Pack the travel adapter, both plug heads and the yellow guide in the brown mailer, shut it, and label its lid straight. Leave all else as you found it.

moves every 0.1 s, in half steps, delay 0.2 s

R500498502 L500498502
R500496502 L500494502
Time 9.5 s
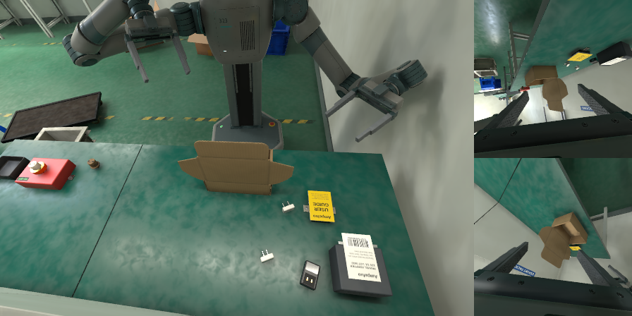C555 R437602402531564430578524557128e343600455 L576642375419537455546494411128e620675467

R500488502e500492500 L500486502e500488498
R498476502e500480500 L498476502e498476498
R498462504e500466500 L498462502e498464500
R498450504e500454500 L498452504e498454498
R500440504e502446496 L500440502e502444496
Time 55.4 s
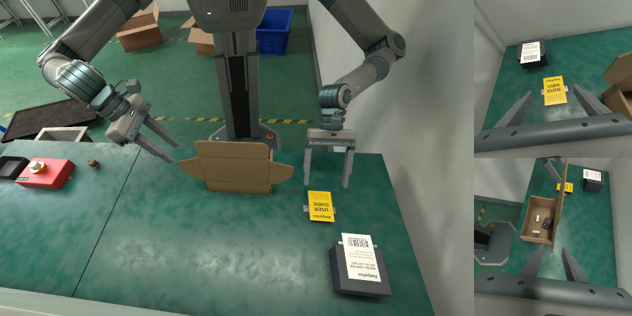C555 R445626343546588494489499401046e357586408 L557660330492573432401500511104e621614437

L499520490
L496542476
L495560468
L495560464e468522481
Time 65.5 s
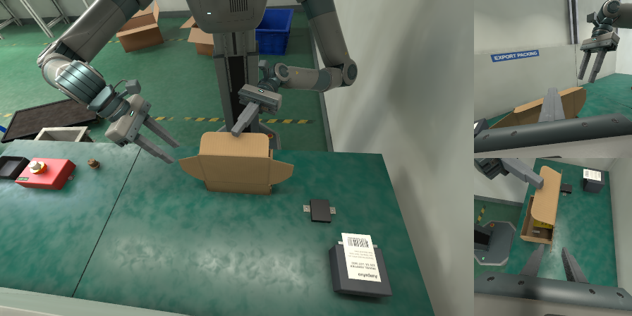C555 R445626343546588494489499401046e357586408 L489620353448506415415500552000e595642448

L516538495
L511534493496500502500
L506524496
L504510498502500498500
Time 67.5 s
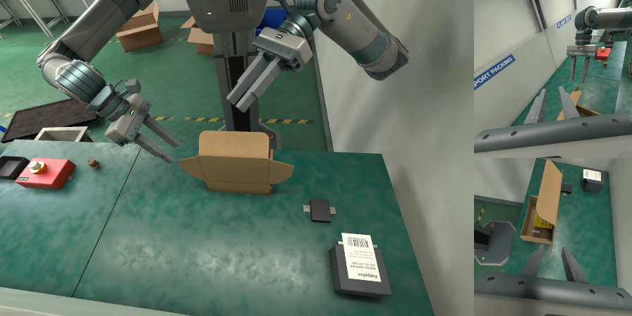C555 R445626343546588494489499401046e357586408 L494586342431553450450515585032e602601404

L608614475521550458504
L605624481521550458500
L595622488519546460503
L584612491517542464500
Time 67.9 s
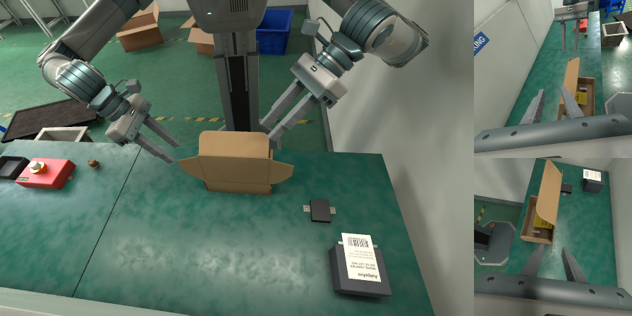C555 R445626343546588494489499401046e357586408 L511601336434571473475513596042e610591406

L568592496514534471500
L554570497510526475500
L534546501505518484500
L518524500
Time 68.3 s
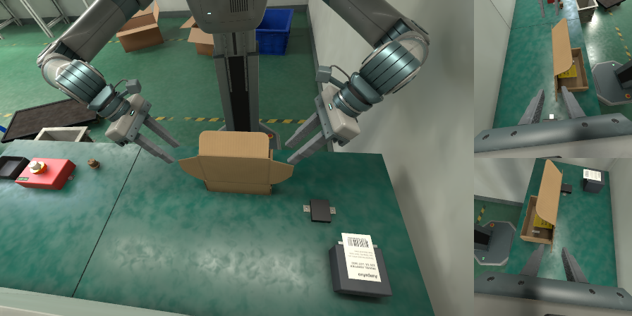C555 R445626343546588494489499401046e357586408 L527622334448585499505504600045e608589402

hold
L502500502500500498500
hold
hold
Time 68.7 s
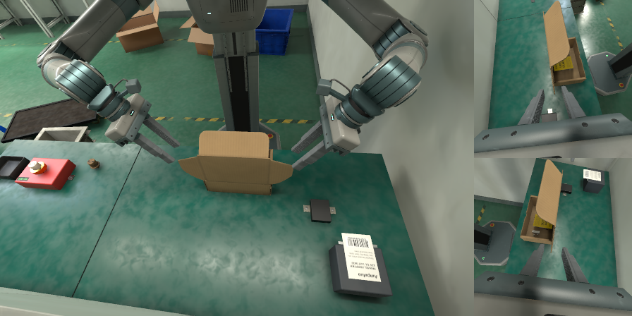C555 R445626343546588494489499401046e357586408 L530627334453588504511502599045e606589401

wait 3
L498498502
hold
hold
R518536502498500500494 L480532506498500500495
R534570503496500500480 L463564509496500500481
R544592502496500500500 L453586510
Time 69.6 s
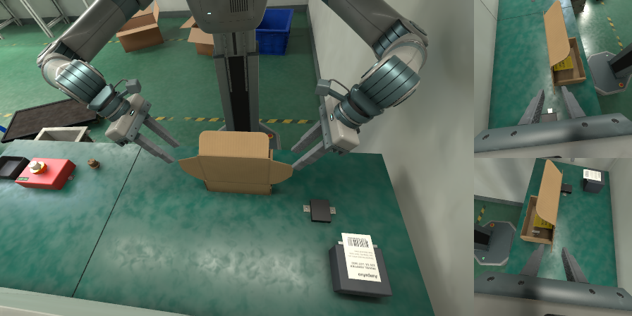C555 R445626343546588494489499401044e357586408 L530627333453588504511502599045e606589401

R542582496 L456580508
R528554498 L470552505
R514526501
hold
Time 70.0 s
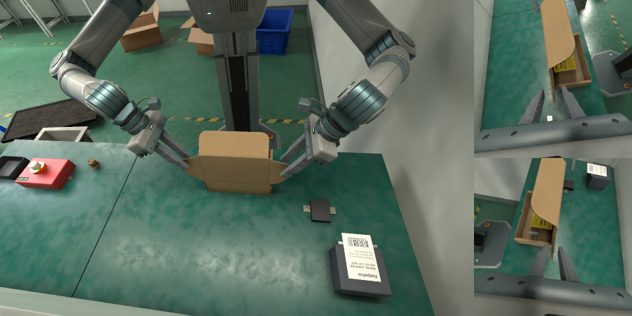C555 R452640342546588492489497401026e361593408 L523640335453588503511503599034e603595402

R502498504498500500474 L498500504500500500474
hold
hold
hold
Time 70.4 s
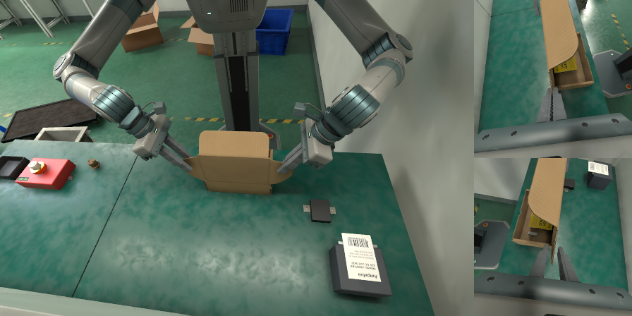C555 R453642343546588492489496401009e362595408 L522642335453588502511503599002e602597402

R500498502500502500500 L500500502500498500500
R500498504500510500500 L501500506498490500500
R501498508498520498500 L501500508498480500500
R501498514498532498500 L501500514498468502500
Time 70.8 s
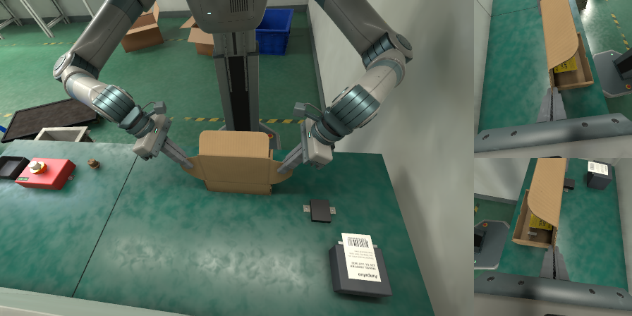C555 R453642342546588492489497401002e362595408 L522642335453588502510503599002e602597402

R503498516498542498500 L499500516498458502500
R506498518498548498500 L500500518498452502500
R506498518498550498500 L498500520500450502500
R508498517498550496500 L498500518500450502500
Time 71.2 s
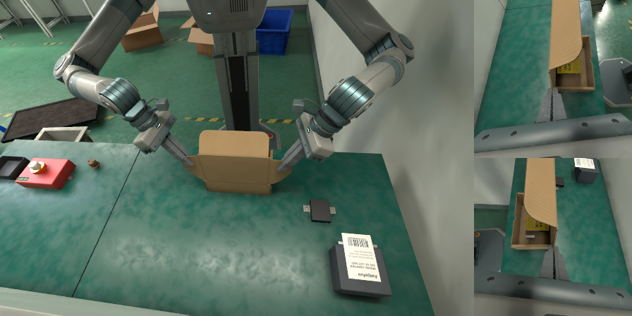C555 R453642344545588483473495404002e360596411 L522642336453588493495505600002e606599406

R507500515500550496500 L496500518500450502500
R509498515498550496500 L496500518500450502500
R511498515498550496500 L493500517500450502500
R511498515498550496500 L493500517498452502500
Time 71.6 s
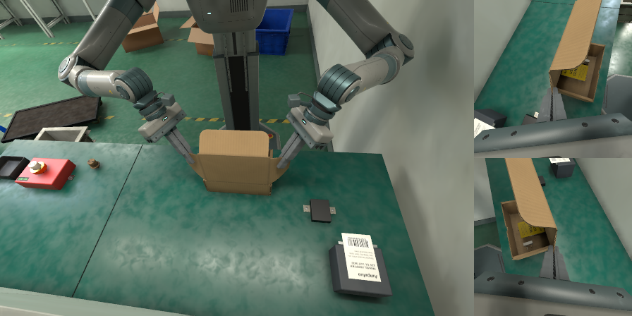C555 R454642347538587468443495418002e359600414 L521642339456587477462505592002e610602412

R511500515498548496500 L491502517498452502500
R513500513498548496500 L491502517498452504500
R513500513498548496500 L489502517498450504500
R513500511498550496500 L489502515498450504500
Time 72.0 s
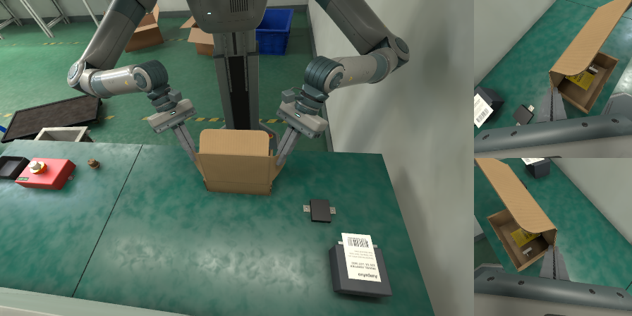C555 R456642349528585457422495438002e362605414 L520642342463585464437505577002e610606415

R513500511498550496500 L487502515498452504500
R515500511496548496500 L487502513498452504500
R515500511496548496500e563532485 L487502513498452504500
R515500511496548496500e565532484 L487502513497452506500
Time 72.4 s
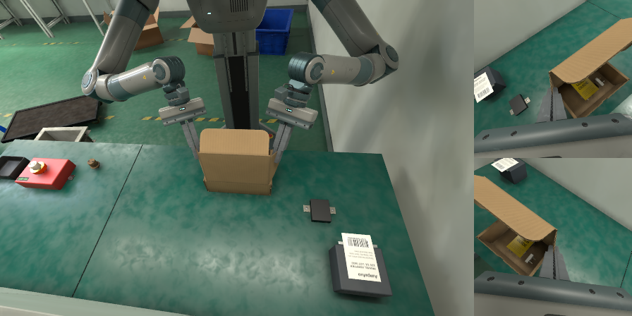C555 R458643351516584448407496464002e371612413 L518642344473584453417504555002e606612417

R515502509494548495500e567532486 L485502513497454506500
R517504509492546495500 L485504513493454507500
R515504511488544495500 L485504515491456507500
R515506515484540495500 L487508517485460509500
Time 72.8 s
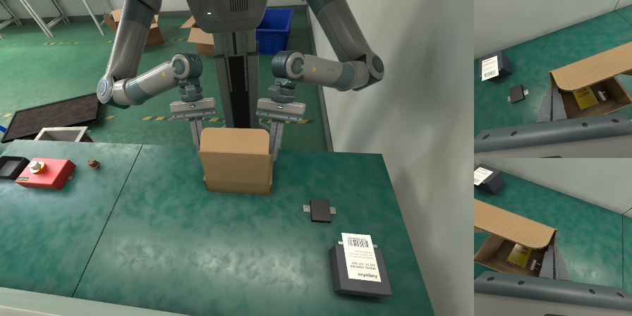C555 R461643352502582442400498493002e382618410 L516643346485582444404502529002e598619416

R513508517480532496500 L490510519481468510500
R509506513482520498500 L493508517484480505500
hold
R502500504
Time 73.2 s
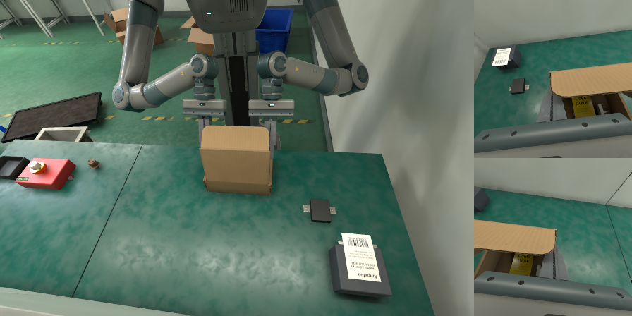C555 R463644354490575435401501516002e392625411 L514644348495575434400499506002e590627419

hold
hold
hold
R503506510486502501500 L499508512486500501500
R504514520472502502500 L500516520472498504500
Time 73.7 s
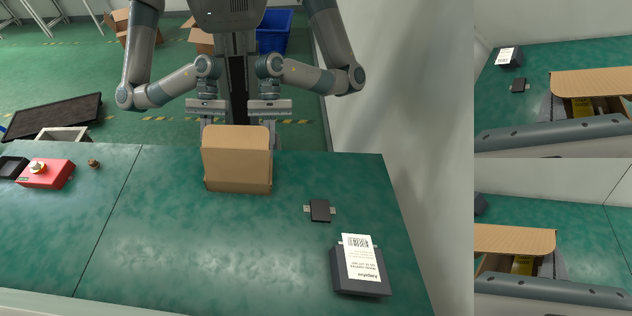C555 R463645354489574433402502518002e393626412 L514644348496574432400498504002e589630421

R504522528460502505500 L500524528460498505500
R505524530458500506500e485528541 L503526530458498506500
R504526526456498506500e483524540 L502528528456502504500
R502528524456496508500e481520538 L504530524456504502500
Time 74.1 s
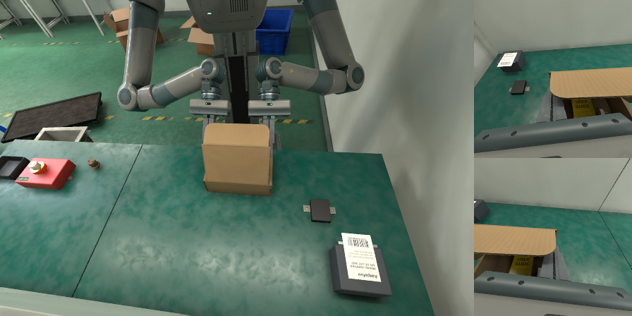C555 R464647357487561422402503519002e392630416 L514647351495561421400496503002e592634428

R500528522459492512500 L504530522458510498500
R498524520465488513520 L504526520461512493500e538506565
R497516514477490510500 L503518516475510494500
L501510510488506495500
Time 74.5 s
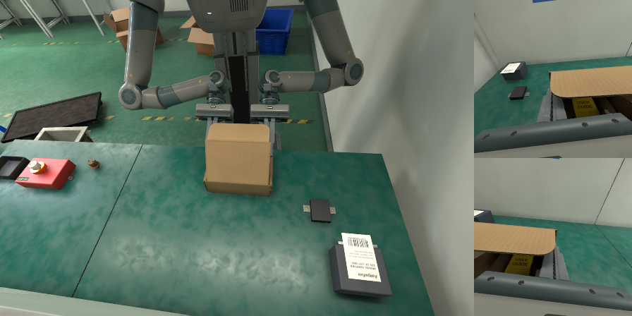C555 R464652360487538409401503515002e389634423 L515652354492538408400496507002e598638444

R498502504
R501498506 L498502502
R503490532e507522530
R501478560500500500504e507542562
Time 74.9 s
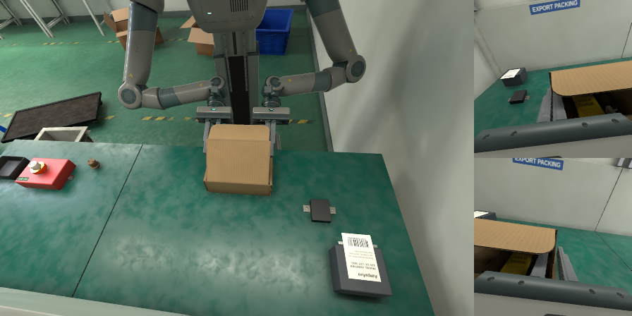C555 R464654362489531406401501512022e387634426 L516654356490531405401499510002e601638449

R483472578e491550589
R454466574500500500508e466538597
R422466549502494502500
R401464516504486504506
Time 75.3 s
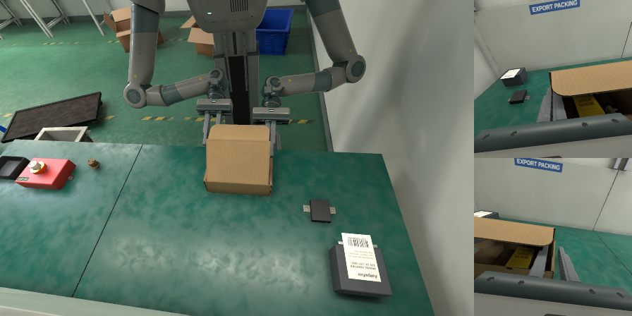C555 R463651371489532406401501511031e387640434 L516654356490531405401500511002e601638449

R405460474512470505500
R427454444521456506508e333354470
R456440427527444508500e345324449
R482430427529440508506e369312445
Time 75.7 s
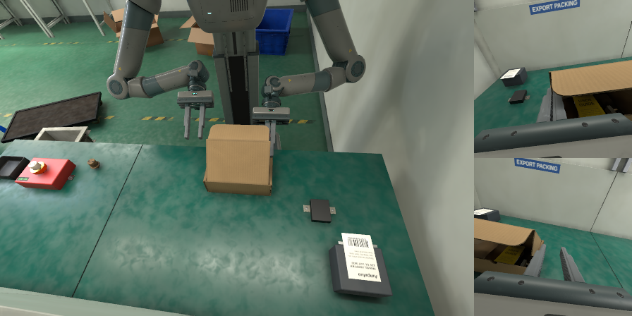C555 R448645372499536407400498500045e369635443 L516654356490531405401500510002e601638449

R507426441529442506500e405328446
R528426455527446506507
R556428469527444506500
R577430479529440506506
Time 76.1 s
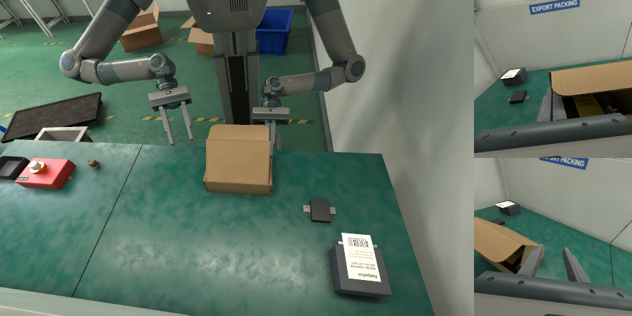C555 R445634360527551418406496467058e346605434 L515654356490531405401500510002e601638450

R593440490531438505500
R604450501531436507506
R611468511531436507500
R612482517533436507506
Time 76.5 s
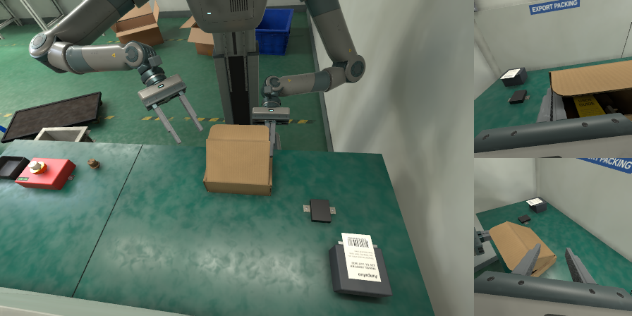C555 R458623356549564441423501437070e343585423 L515654356490531405401500510002e601638449

R608502523533436507500
R603516529533436507505
R595532532531436507500
R587544533529438508500
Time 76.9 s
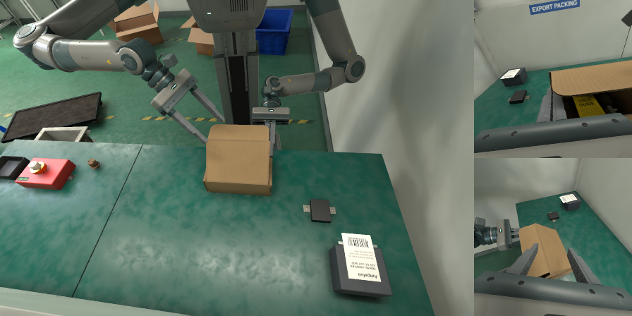C555 R476621358562575475451512414081e353572406 L515654356490531405401500510002e601639449

R569556530525446506500
R550564526520458502500e579538461
R528564518512476501500
R511558511504488502503 L498500502500500500520
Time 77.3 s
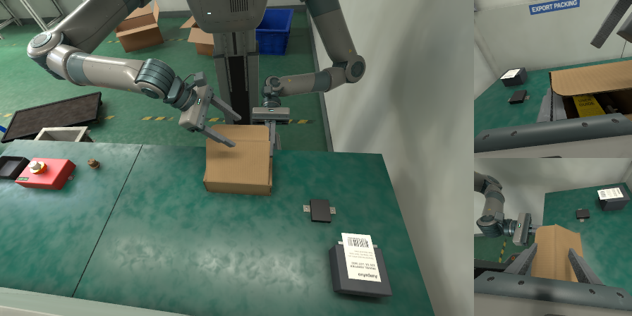C555 R491629363561579510482526405081e371573394 L515654356490531405401500511002e601639450

R501538506
hold
R498506502
hold
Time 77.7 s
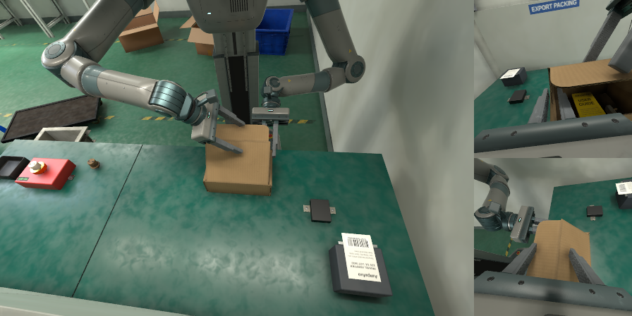C555 R493638364559578518490529405084e377578391 L515654356490531405401500511022e601639450

hold
hold
L505486532
L511476561500500500504
L536468575e544484542
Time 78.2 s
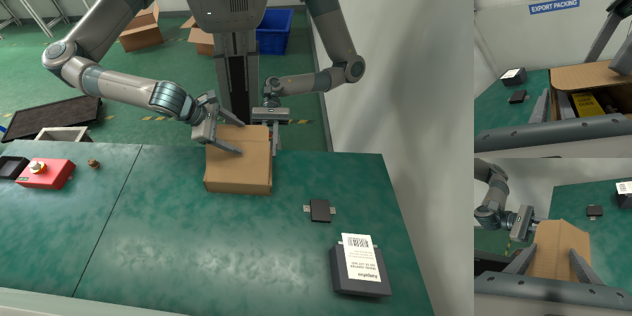C555 R493638364559579517490529405084e377579391 L515654356490531405401500511022e601639450

R500500504 L564466563502500502507e567462538
L590468524508500499500e590432515
L601470483518500498510e593412484
L587474440530500495500e573406438
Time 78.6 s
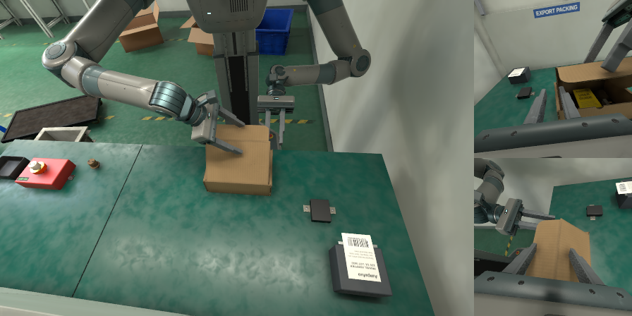C555 R493638364559579517490529405084e377579391 L522649367490532406401499511033e608636456

L565480410542500494500e544410400
R500504502494500501496 L537484392552500494512e507422371
R500512504480500502500 L510490383558500493500e475432354
R501520506468500503497 L488496387558500493508e449442350
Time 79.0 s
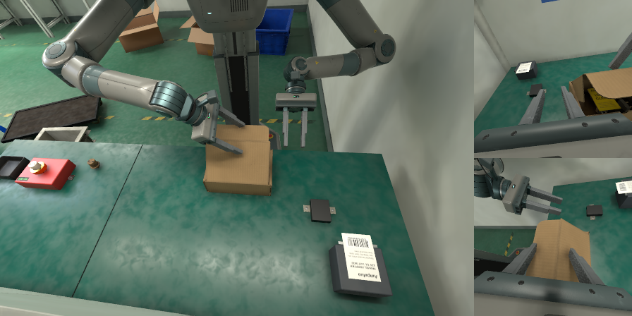C555 R493638364559579517489528405084e377579391 L536646356491548413401500511055e621622449

R499522510460500503500 L470502404554500495500
R499522512458500504496 L449510422550500496513
R499520510458500504500 L422522430554500495500
R501518508464500503500 L392532439560500493512
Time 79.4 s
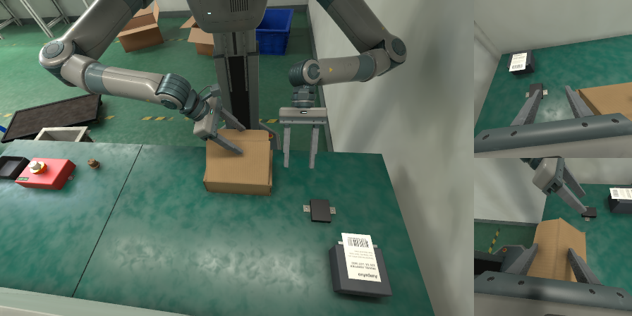C555 R493642365558582502489510401074e375578392 L535646337493574433401500510076e615611425

L368542455566502492500
R498504502490500501500 L356548478568502492511
L354552502566500492500
L373556519558500493500
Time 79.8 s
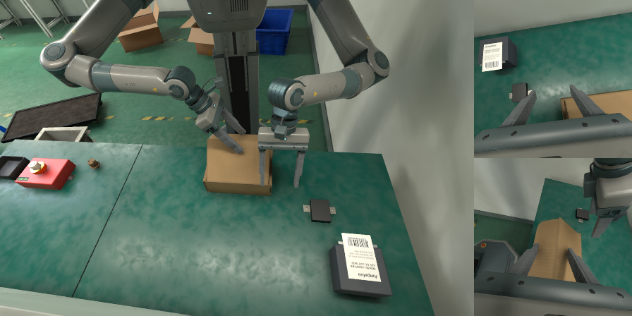C555 R493645366556582487489492401074e373580394 L517652327496593463401500511099e592608402

L414566525538500495500
L458566524520500498500
L488552525
R504502502494498502496 L502528522
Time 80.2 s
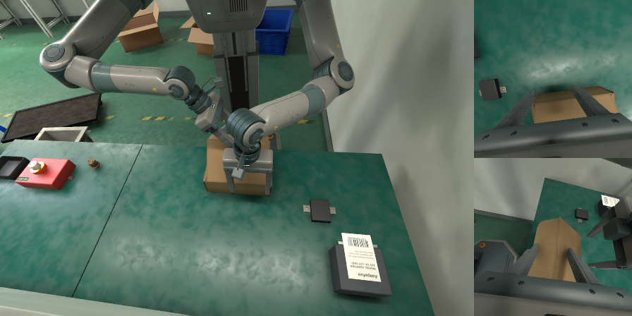C555 R493645366556581487489492401074e373580394 L497662329500600493401501511099e562605390

R502508502480498504500 L503510516
R502514502468500503495
R502518502460500503500
R500516500458500504495
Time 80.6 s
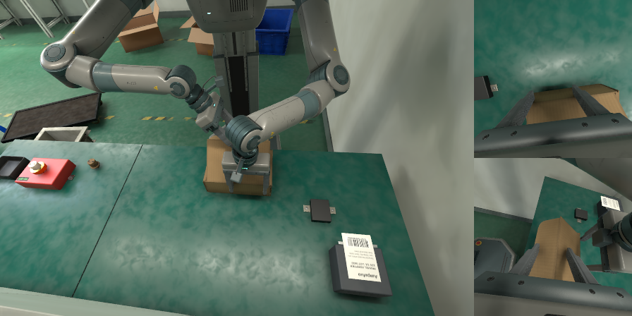C555 R493645366555581482490486402065e373581394 L497668332499600495401500511099e560609391

R500514498458500504500
R500512496460500503495e504548518
R502512496462500505496e506546518 Le499492494
R502510496464502505500e508548517
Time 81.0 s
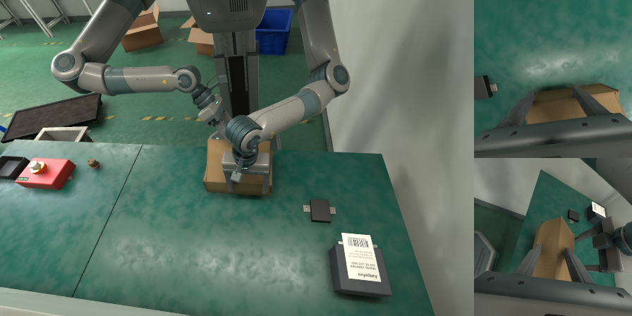C555 R493648366554576464490463408056e372588397 L497668332499600495401500511099e560609392

R502510496466502503497e508546519
R502508498472502502500e506540518
R502504498482500502500
hold
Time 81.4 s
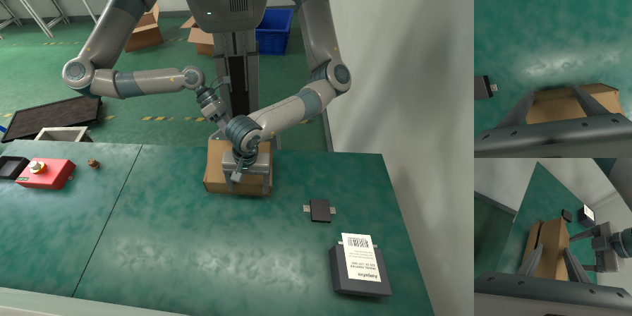C555 R493650365552568449491445417054e373596400 L497668332499600495401500511099e561608391

hold
hold
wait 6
R500508502494500501500 L502500504
R500514504490500501500
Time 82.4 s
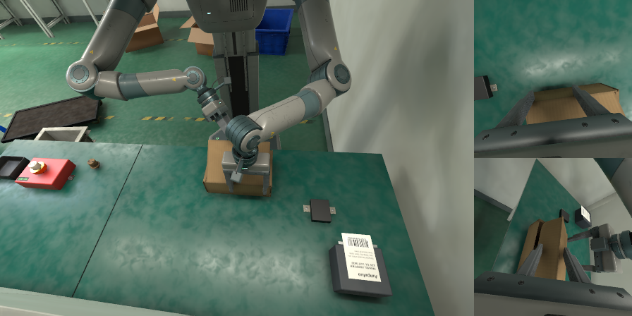C555 R493650365552566446491441420054e374599402 L497668332499600495401500511099e561608391

R501518508486500503500
R501518508486500503503
R503518510490502503500
R503516508494502501500 L504494502
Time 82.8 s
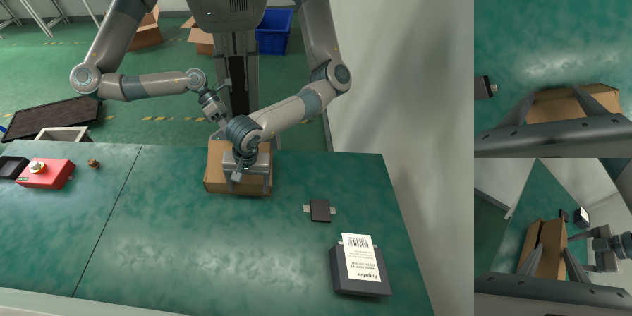C555 R493652366552563442492436423054e374602403 L497668332499600495401500511099e561608391

R503510508504500500500 L505464494500498502500
R501504506516500499500 L511430483498496504494
R501498506526500498500 L528418474493488515500
R501498508530500497509 L548430472488478525495
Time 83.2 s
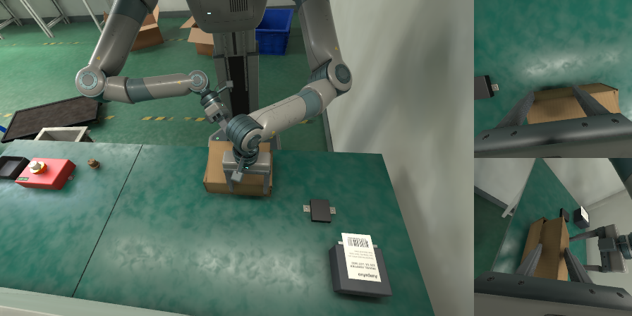C555 R493654367551562441492435424058e374606405 L497665331499600495401499510099e561608391

R503502514536500497500 L566452472485472531500
R504506520540500497523 L574464474485470535494
R506514528538500495500 L576470474483470536500
R505526534530500495505 L576476473483470536494
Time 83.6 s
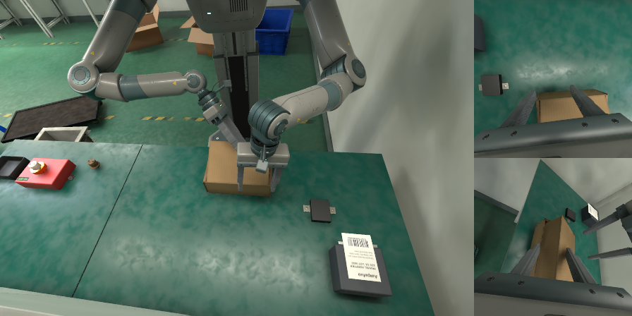C555 R493655368552571453491450414081e374600402 L505654326486598487401486499082e571606392

R503536532520500498500 L574482476483470536500
R502542528e504514504 L576486475485470535494
R502540518e504518506 L576490475485470533500
R501536512e503516506 L578492473483470534494
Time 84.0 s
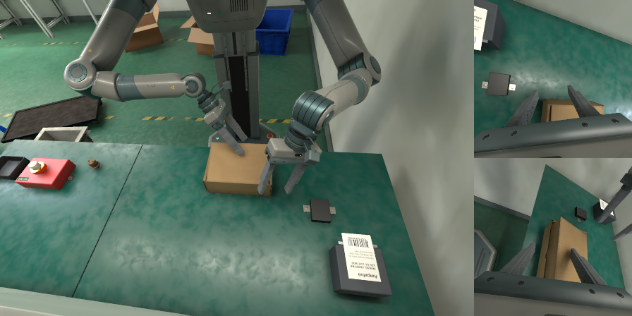C555 R494659373554577465490465407090e373597401 L518650322469592474408465484070e587611402

R501528508 L578498473483470534500
R501520506 L580502475483470536494
L578504475483470536500
R500500502 L578506475483470536494
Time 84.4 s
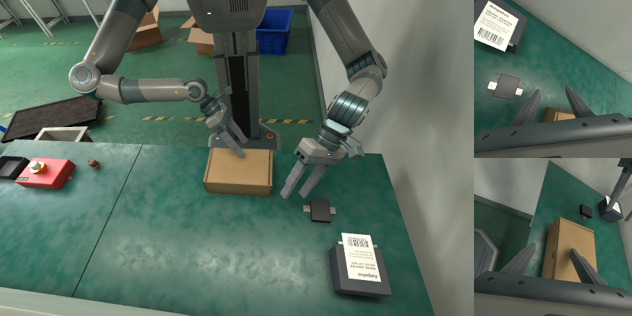C555 R494665374554577466490465407090e374600402 L531649317458581459421445472058e599616414

R498474502 L578510475483468536500e530532570
R492448499502500500485 L578514475483468536494
R465434489508500497500 L580518475483468534500
R434436479516500497476 L580518475483470534495
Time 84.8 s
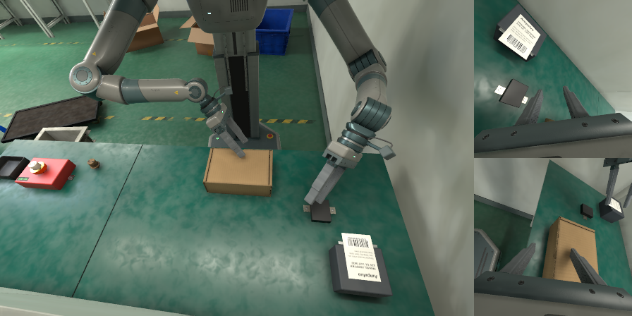C555 R494664374554577466490466407090e374601402 L544651312451566444441427466046e606622427

R405446470522500498500 L578520475483470534500
R391450467524500498483 L576522475483468536494
R387456465524500498500 L576526475483468536500
R385456464526500496483 L578528475483468536495
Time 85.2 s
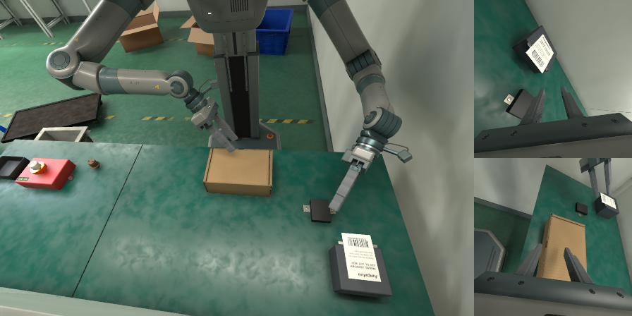C555 R483654371554579473489474404044e365589402 L558654308450550430463414465035e608628438

R387456463526500496500 L578528477483468534500
R388456463526500496488 L573526480485470531500
R401460470524500496500e459450532 L551518486488478521500
R416464477520500496500
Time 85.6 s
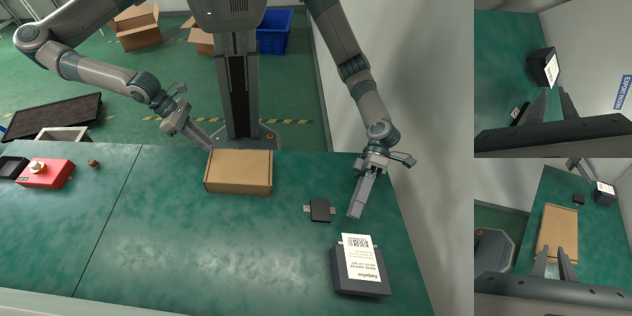C555 R463647364556582484489489401012e352573408 L571659303455532417488406469031e604635444

R447476486
R473488494506498499500
hold
hold
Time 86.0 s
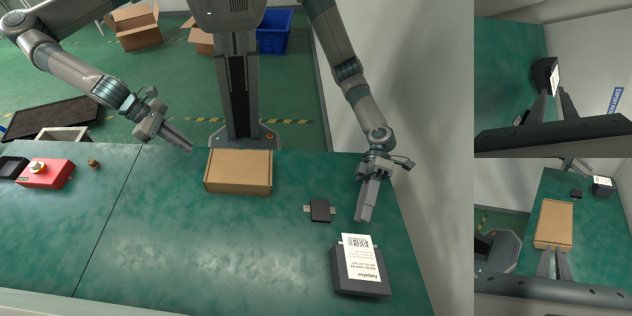C555 R450641360557582493489499401012e345566414 L576661302459526412497404473031e599638446

hold
hold
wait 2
R498500504 L498496502
hold
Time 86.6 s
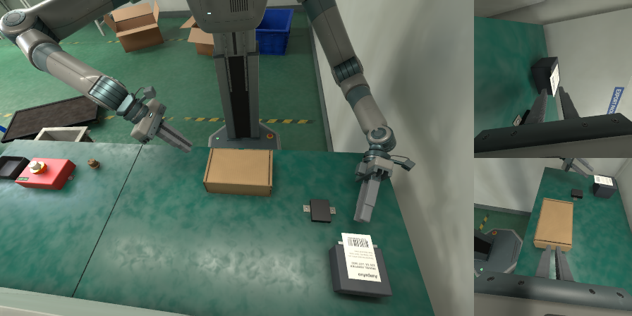C555 R450641360557582494490500401012e345566414 L576661302459526412497404473031e599638446

hold
R498498502
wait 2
L491502485
L483506467
L478510456
L478512458
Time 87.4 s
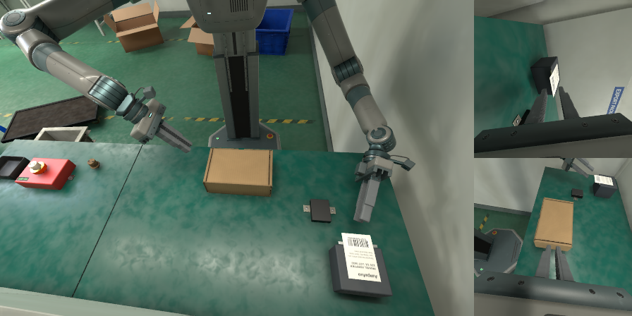C555 R449641360557582494490500401012e345566414 L576661301459526412497404473031e599638445

L481510463
L483506469500500500492
R500498504 L490496479
L495486486
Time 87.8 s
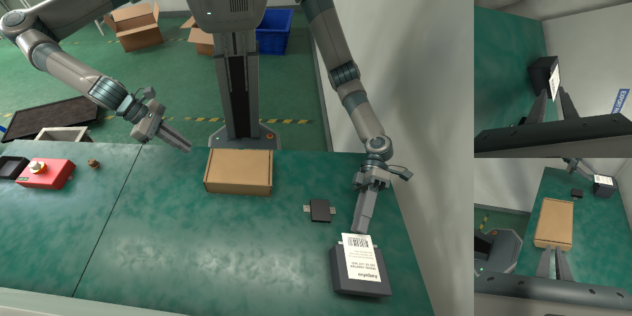C555 R449642360557582494490500401012e345566414 L572663294459526412497404473031e593638438

hold
hold
hold
L500496502500500500478
